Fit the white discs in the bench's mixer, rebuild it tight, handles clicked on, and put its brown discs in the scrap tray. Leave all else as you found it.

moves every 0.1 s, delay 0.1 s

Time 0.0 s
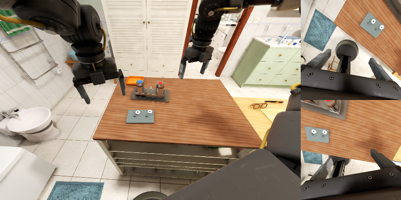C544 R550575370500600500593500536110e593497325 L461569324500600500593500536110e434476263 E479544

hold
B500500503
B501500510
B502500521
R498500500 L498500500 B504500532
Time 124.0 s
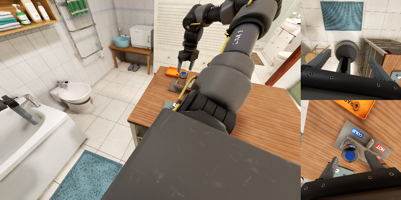C546 R555600413500600500594500535076e578512357 L411568280500600500551500586110e427475216 E441546

hold
hold
R499508499500499500500
R499515498500498500500
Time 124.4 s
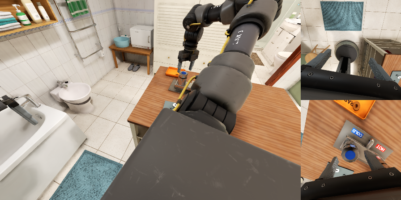C546 R555601413500600500593500536076e578512358 L411568280500600500551500586110e427475216 E441546

R499521498
R499520499
R499513499
hold
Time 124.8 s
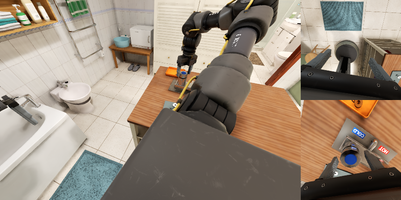C546 R554608412500600500593500537076e579516359 L411568280500600500551500586110e427475216 E441546

R500500499
hold
hold
R500500500500500500460
R500500500500500500460
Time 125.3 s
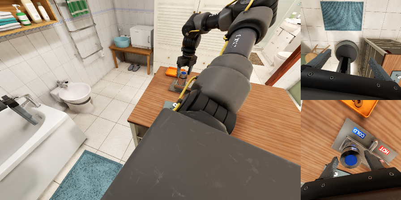C546 R554608412500600500593500537076e579516359 L411568280500600500551500586110e427475216 E441546

R500500500500500500460
hold
R500499500500500500460
R500499500500500500490
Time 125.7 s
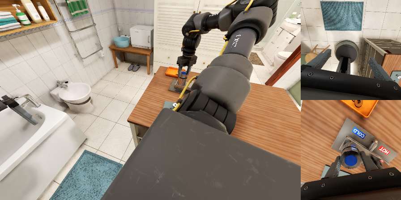C546 R555608412500600500593500537055e579516359 L411568280500600500551500586110e427475216 E441546

R500497500500500500490
R500492499500500500490
R500484499
R500475499
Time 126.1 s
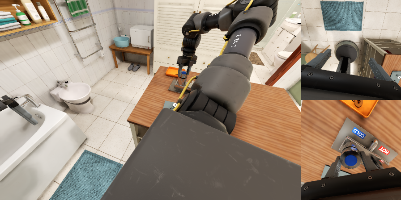C546 R554606412500600500593500537055e579515358 L411568280500600500551500586110e427475215 E441546

R495476493
R487481485
R476492475
R468503465
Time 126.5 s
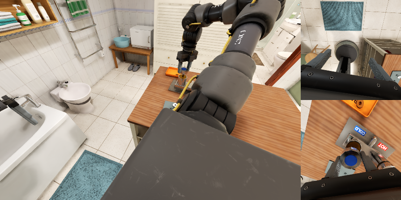C546 R550599407500600500593500537055e580511356 L411568280500600500551500586110e427475216 E441546

R465516461
R467529462
R473541470e499521513
R479551477
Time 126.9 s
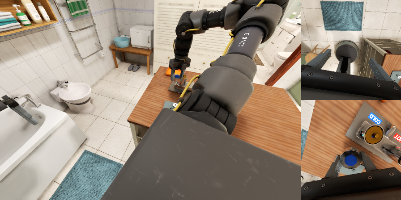C546 R537609393500600500593500537055e582516358 L411568280500600500551500586110e427475217 E441546

R487555485
R492557491
R496549496
R498537498
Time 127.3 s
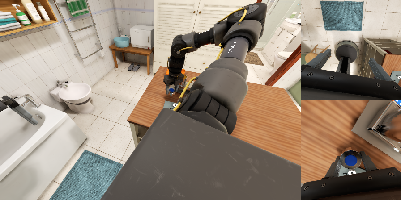C546 R533630389500600499593500537055e580529364 L411568280500600500551500586110e427475216 E441546

R500521499
R500509499
hold
hold
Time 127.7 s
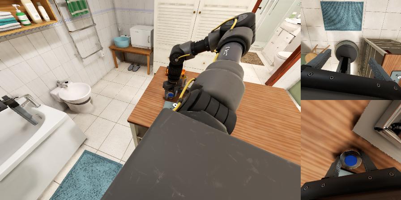C546 R533636389500600500593500537055e579532366 L411568280500600500551500586110e427475216 E441546

hold
R500500500500500500523
hold
hold
hold
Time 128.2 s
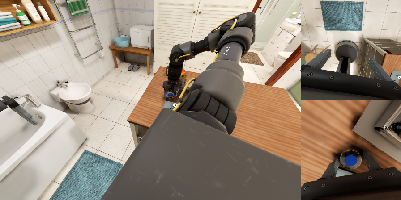C546 R533636389500600500593500537078e579532366 L411568280500600500551500586110e427475216 E441546

R500497500
R500484500
R500468500
R502453502
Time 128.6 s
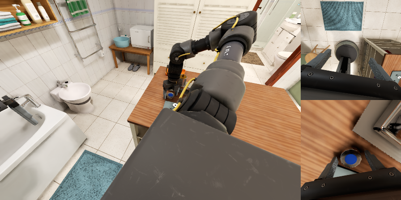C546 R533631388500600500593500537078e580529364 L411568280500600500551500586110e427475216 E441546

R505445505
R511444512
R518448519
R526458528
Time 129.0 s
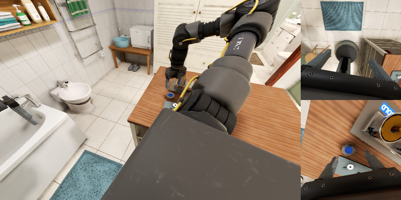C546 R537610393500600500593500537078e582516358 L411568280500600500551500586110e427475216 E441546

R532468536
R536484540
R536500540
R527520529
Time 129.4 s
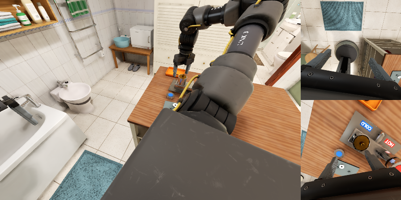C546 R550601408499600500593501537078e580513357 L411568280500600500551500586110e427475216 E441546

R516534517
R506540507
R501535502
R500521500
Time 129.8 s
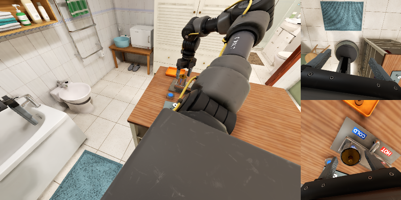C546 R554615412500600499593501537078e580521361 L411568280500600500551500586110e427475216 E441546

R500508499
hold
hold
hold
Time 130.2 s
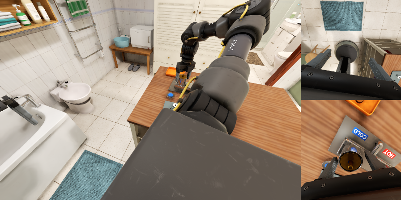C546 R555617412500600500593500537078e580522361 L411568280500600500551500586110e427475216 E441546

R500500500500500500460
R500500500500500500460
R500500499500500500460
R500500499500500500460
R500500499500500500490
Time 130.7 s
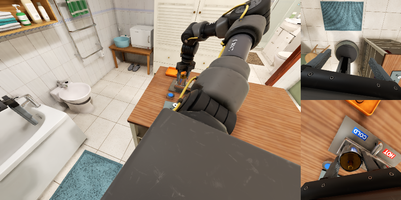C546 R555617412500600500593500537058e580522361 L411568280500600500551500586110e427475216 E441546

R500500500500500500490
R500492500500500500490
R500478500
R500461500
R500449499
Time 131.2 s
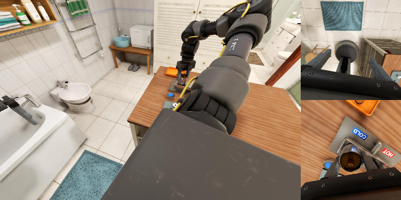C546 R555610412500600500593500537058e580518359 L411568280500600500551500586110e427475216 E441546

R500447491e497467483
R501454478e504468476
R501472464
R502494454
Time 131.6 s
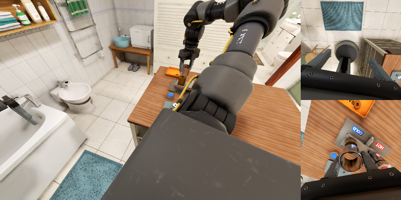C546 R555593407500600500593500537058e582506351 L411568280500600500551500586110e427475216 E441546

R503518453
R503536458
R502547468
R500553477
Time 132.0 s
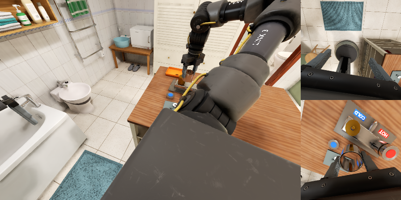C546 R556601390500600500593500537058e592511344 L411568280500600500551500586110e427475216 E441546

R500555485
R500555491
R500547495
R500535498
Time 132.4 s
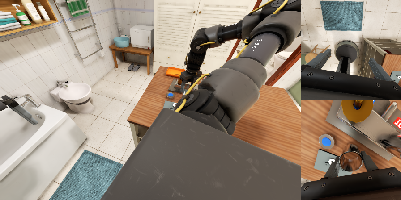C546 R556623384500600500593500537058e594521349 L411568280500600500551500586110e427475216 E441546

R500520499
R500509500
hold
hold
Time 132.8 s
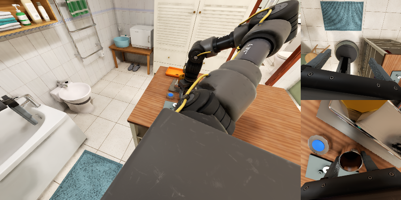C546 R556630384500600500593500537058e593524351 L411568280500600500551500586110e427475216 E441546

R500500500
R500500500500500500515
hold
hold
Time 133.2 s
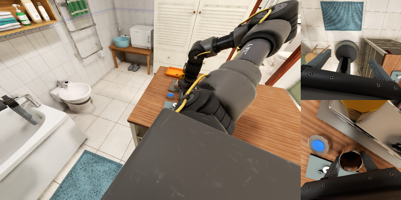C546 R556630384500600500593500537058e593524351 L411568280500600500551500586110e427475216 E441546

hold
R500497500
R500486500
R500474500
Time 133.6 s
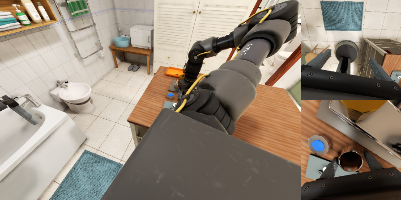C546 R556629384500600500593500537073e593523351 L411568280500600500551500586110e427475216 E441546

R500468504500504500500
R500469511500509500500
R499473524500514500500
R498476535500517500500
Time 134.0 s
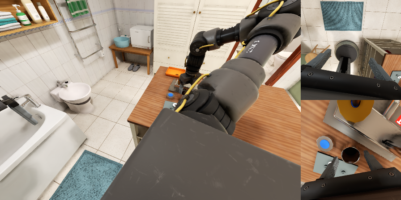C546 R556618387500600500595500530073e593518349 L411568280500600500551500586110e427475216 E441546

R497482542500519500500
R497489544500520500500
R498500541500519499500
R498509536500517499500
